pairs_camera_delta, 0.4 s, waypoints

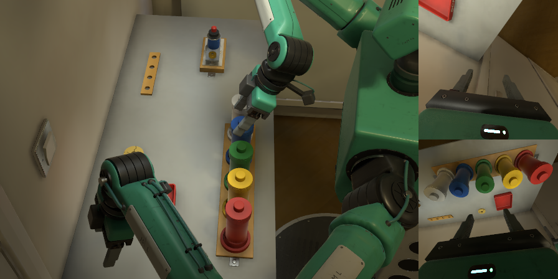R 70 -49 1126, -44 56 70, -7 76 -65, 70. L -205 205 971, -32 70 64, 34 72 -61, 71. Camera 1085, 1 -65 -76

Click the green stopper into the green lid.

done
